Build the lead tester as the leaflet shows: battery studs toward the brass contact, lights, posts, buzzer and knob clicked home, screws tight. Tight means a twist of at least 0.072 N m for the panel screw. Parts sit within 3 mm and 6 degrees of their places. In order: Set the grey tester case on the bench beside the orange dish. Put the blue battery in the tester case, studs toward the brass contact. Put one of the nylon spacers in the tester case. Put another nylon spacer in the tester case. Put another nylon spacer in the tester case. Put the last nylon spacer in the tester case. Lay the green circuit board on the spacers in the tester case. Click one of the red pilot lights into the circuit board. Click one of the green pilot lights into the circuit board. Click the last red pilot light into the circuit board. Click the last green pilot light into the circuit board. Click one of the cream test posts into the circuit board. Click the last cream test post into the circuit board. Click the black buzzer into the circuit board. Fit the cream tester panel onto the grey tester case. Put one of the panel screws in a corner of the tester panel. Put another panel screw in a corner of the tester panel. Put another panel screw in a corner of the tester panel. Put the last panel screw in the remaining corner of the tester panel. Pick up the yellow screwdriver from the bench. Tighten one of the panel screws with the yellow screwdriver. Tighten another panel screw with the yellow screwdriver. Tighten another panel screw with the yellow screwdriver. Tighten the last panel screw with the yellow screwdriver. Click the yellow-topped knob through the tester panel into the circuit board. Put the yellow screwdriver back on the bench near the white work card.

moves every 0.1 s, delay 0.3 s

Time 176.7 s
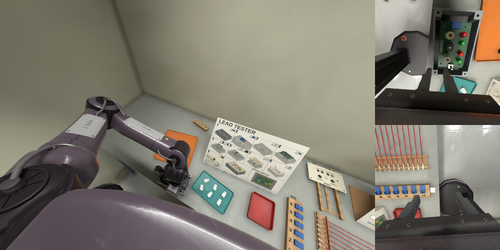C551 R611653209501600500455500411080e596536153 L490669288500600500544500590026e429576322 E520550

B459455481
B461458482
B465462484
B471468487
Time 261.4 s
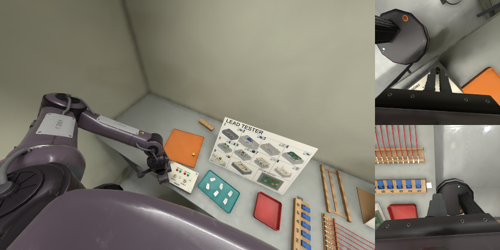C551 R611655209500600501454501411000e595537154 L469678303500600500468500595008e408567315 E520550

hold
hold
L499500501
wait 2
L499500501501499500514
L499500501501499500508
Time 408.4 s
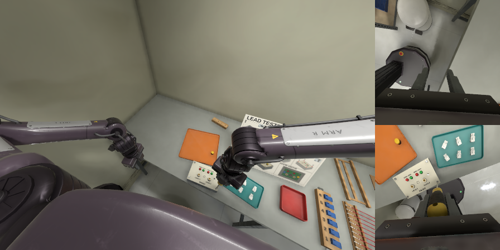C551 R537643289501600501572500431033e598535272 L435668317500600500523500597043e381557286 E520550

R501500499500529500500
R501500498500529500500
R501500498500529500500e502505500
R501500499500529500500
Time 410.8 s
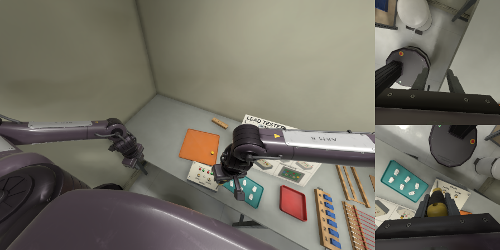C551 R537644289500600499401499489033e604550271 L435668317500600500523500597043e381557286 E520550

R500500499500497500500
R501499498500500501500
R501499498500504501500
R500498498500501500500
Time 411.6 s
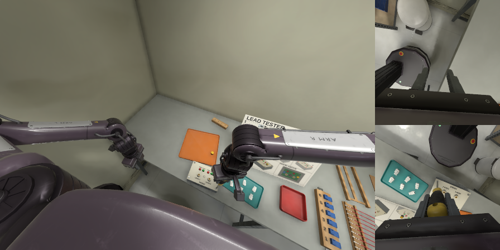C551 R537644288500600499401500488033e603550271 L435668317500600500523500597043e381557286 E520550

R501498499500496500500e498495501
R501496499e498490501
R500495498500502500500e500491500
Re500495500
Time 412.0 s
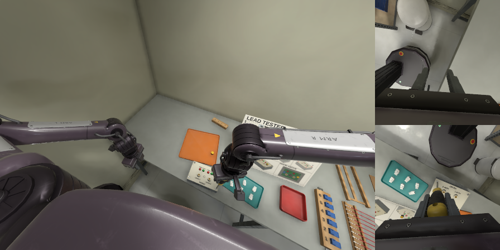C551 R537643288500600499401500488033e603550271 L435668317500600500523500597043e381557286 E520550

hold
R501499499
hold
hold
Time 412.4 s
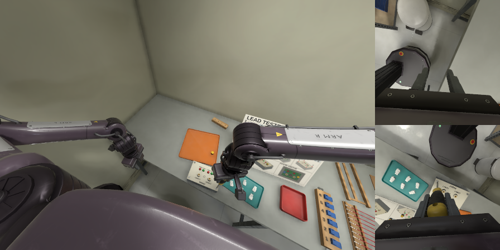C551 R537641288500600499401500489033e603546271 L435668317500600500523500597043e381557286 E520550

hold
R501500498500479500500
R501500498501457500500
R500500499501450501500e495490502
R500500499500450500500
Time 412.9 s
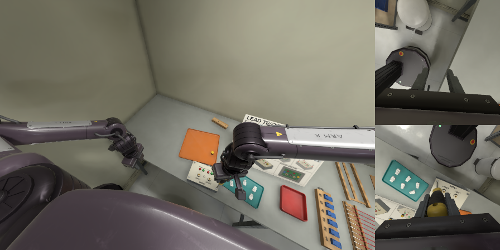C551 R537641289500600498401500484033e603546271 L435668317500600500523500597043e381557286 E520550

R501499499500450500500
R501499499500450500500e497489501
R501499498500449500500
R501499498501449500500
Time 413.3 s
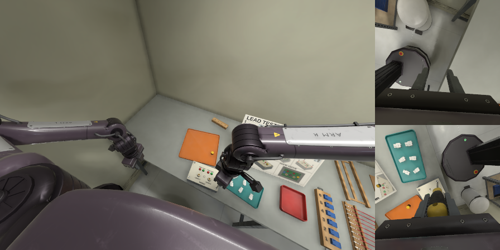C551 R537642289501600499448500415033e601542272 L435668317500600500523500597043e381557286 E520550

R500499499501450500500e495489501
R501499499500449500500
R501499499500449500500e493488501
R500500499500450500500
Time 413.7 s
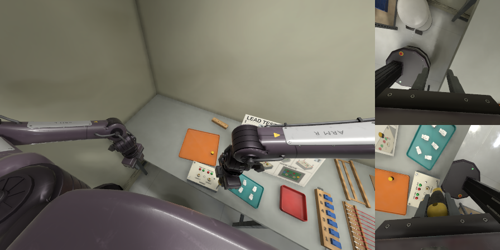C551 R537642288501600500514500401033e599538272 L435668317500600500523500597043e381557286 E520550

R500500499500449500500
R500499499500449501500e495489499
R501499498500449501500
R501499498501453501500
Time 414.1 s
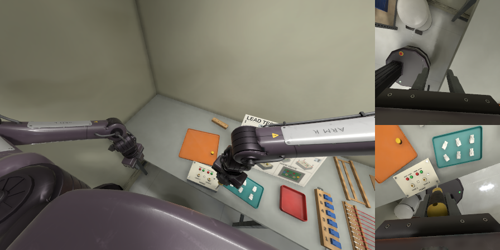C551 R537642289502600500580499439033e597533272 L435668317500600500523500597043e381557286 E520550

R501503499501472500500
R501506499500491500500
R500504499500498500500
hold
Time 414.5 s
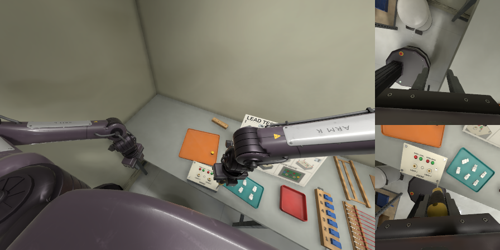C551 R537642289500600501600500507033e595528272 L435668317500600500523500597043e381557286 E520550

hold
hold
R501500498500514500500
R501500499500527500500e502504501
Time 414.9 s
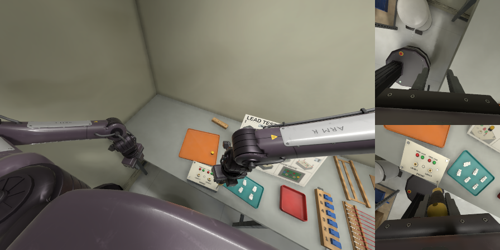C551 R537643289500600501599500511033e594529273 L435668317500600500523500597043e381557286 E520550

R501500499500531500500
R501500499500530500500
R501500498500523500500
R501500499500516500500
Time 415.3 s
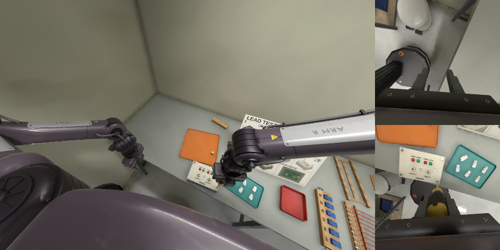C551 R537643289500600501599500485033e595530273 L435668317500600500523500597043e381557286 E520550

R501500499500512500500
R501499499500496500500
hold
R500499498
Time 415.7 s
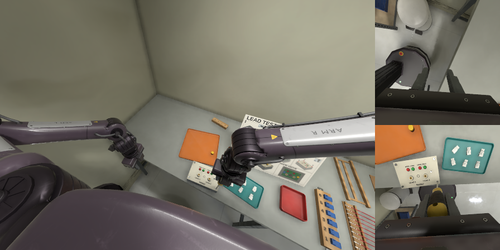C551 R537643289501600501589500454033e596533273 L435668317500600500523500597043e381557286 E520550

hold
hold
R500499499500497500500
R500499499500496500500
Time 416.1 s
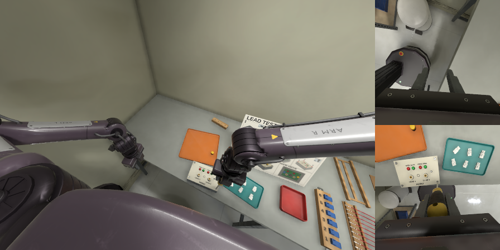C551 R537643289501600501592500461033e596532273 L435668317500600500523500597043e381557286 E520550

R501499499500501500500
R501499499500505500500
R501498498500500500500
R500498498500495500500
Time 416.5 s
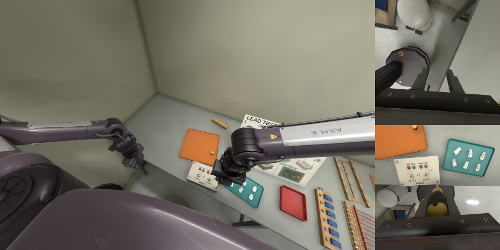C551 R537643289501600501593499464033e596532273 L435668317500600500523500597043e381557286 E520550

R500498499501499500500
R500498499501504500500
R501498499500501500500
R501498499500496500500
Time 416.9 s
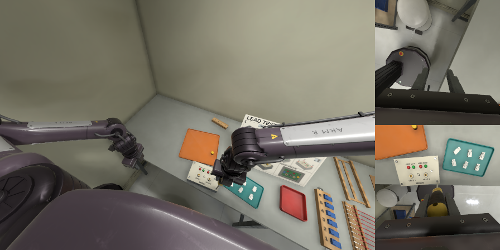C551 R537643289501600501593499464033e596532273 L435668317500600500523500597043e381557286 E520550

R501496499500498500500
R500495498500502500500
hold
hold
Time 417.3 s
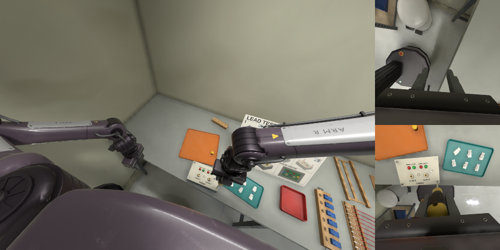C551 R537642289501600501593499464033e596532272 L435668317500600500523500597043e381557286 E520550

R501499499
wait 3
R500495498
R500490499500498500500
R496489500500489500500e496489499
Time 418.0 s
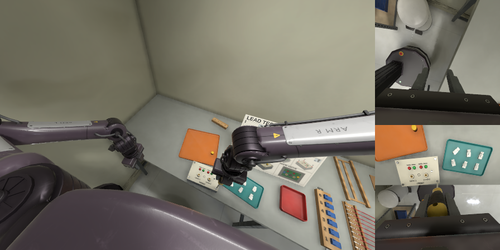C551 R537641289501600501593499462033e596531272 L435668317500600500523500597043e381557286 E520550

R491491502500477500500e490489503
R485495505500463500500e483490507
R481497507500453501500e477491509
R480498507500448500500e477490509
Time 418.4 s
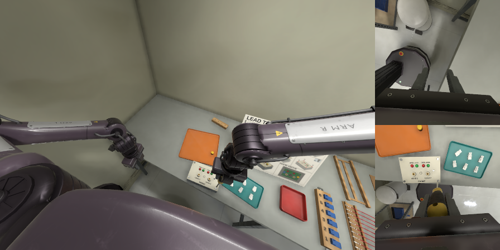C551 R536638289501600501597499474033e596529272 L435668317500600500523500597043e381557286 E520550

R479498508500446500500e474490509
R479499508500445500500e472490508
R480499507500445500500e472490506
R479499507500445501500e471490505
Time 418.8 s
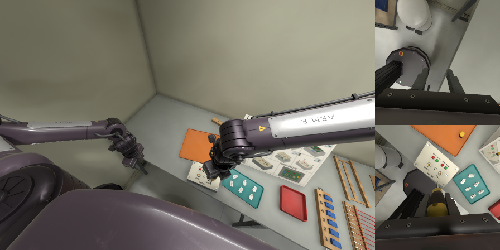C551 R527637293501600501589499545033e587524275 L435668317500600500523500597043e381557286 E520550

R479498508500445501500e470490503
R479498508500445500500
R480498507500446500500
R480498507500447500500
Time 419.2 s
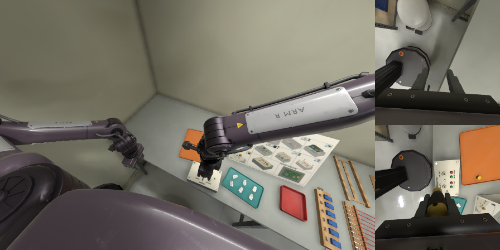C551 R517637297500600500525500597033e574519278 L435668317500600500523500597043e382557286 E520550

R481499507501450500500e480502503
R484499506501458501500e491510506
R489500504500468501500e492507505
R494502502500481500500e491504503
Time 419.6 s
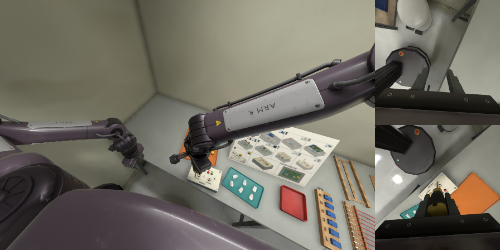C551 R508636301501600500445500584033e561515278 L435668317500600500523500597043e382557286 E520550

R497504500500491500500
hold
hold
hold
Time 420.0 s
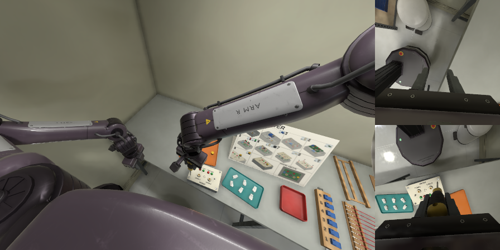C551 R503637303500600500416500555033e557517280 L435668317500600500523500597043e382557286 E520550

R499501499500488500500
R498503498499477500500
R499505498499474500500
R499506499500475501500
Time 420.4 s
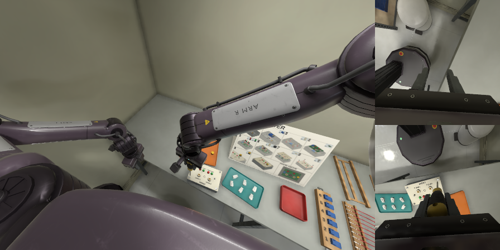C551 R503638303500600500414500551033e557518280 L435668317500600500523500597043e382557286 E520550

R501506499500485500500
R501505498500495500500
R501505498
R501504499500504500500
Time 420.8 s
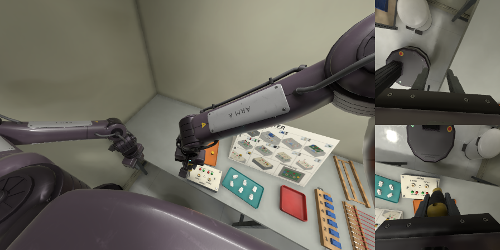C551 R503640303500600499401500516033e553517279 L435668317500600500523500597043e382557286 E520550

R500502499500524500500e512516508
R500500498501545500500
R501500499500554500500e520523510
R501500499500555501500
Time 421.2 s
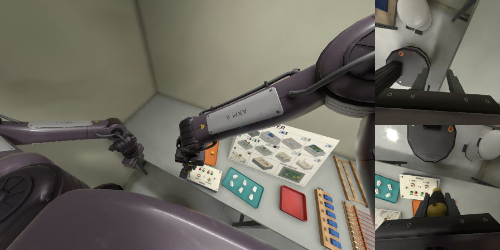C551 R503642303500600499402500522033e552518280 L435668317500600500523500597043e382557286 E520550

R501500499500555501500
R501500499500556501500
R500500499500556500500
R500500499501555500500
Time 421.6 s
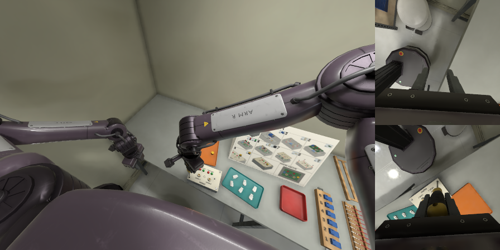C551 R503643303499600500449500586033e560528284 L435668317500600500523500597043e382557286 E520550

R500500499501555500500
R501500500501555501500e505513502
R501500500501555501500
R500500500501556500500e501514502
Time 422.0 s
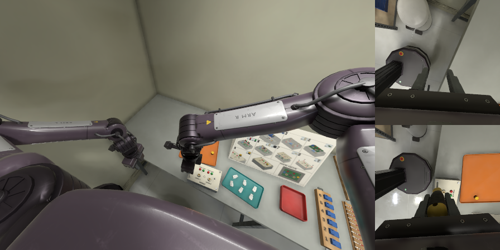C551 R503643303500600501542500591033e566538287 L435668317500600500523500597043e382557286 E520550

R500500500501556500500
R501500499501555500500e502512501
R501500499501555500500e497503501
R501500499501555500500e496497500
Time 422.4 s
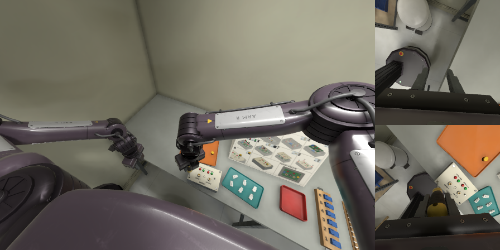C551 R502643303500600501593500538033e568542287 L435668317500600500523500597043e382557286 E520550

R501500499501555500500e496495500
R501500499501556499500e496501501
R501500499500556499500e495499501
R501500499501555500500e497500500
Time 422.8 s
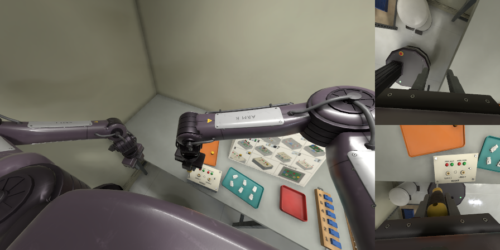C551 R503642303501600501589500455033e568544287 L435668317500600500523500597043e382556286 E520550

R501500499501555500500e498499500
R501500499500552499500
R501500499500532499500
R501500498501510500500
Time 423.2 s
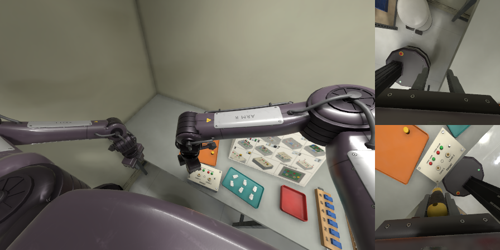C551 R503642303501600500524500403033e568543287 L435668317500600500523500597043e382556286 E520550

hold
hold
R501496499e495492500
R501493499500496499500e495485499
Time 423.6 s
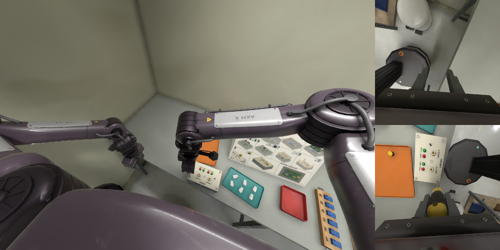C551 R503642303501600500485500401033e568545287 L435668317500600500523500597043e382557286 E520550

R501494499500476499500e493485499
R500497498500455500500e493486499
R500498498500446500500
R501500499500445500500e491482497
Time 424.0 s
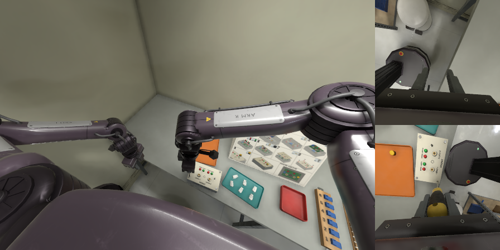C551 R503641303502600500493500400033e567542287 L435668317500600500523500597043e382556286 E520550

R501499499500445501500
R500498499500445501500
R500499499500445500500e489482496
R501500498501445500500
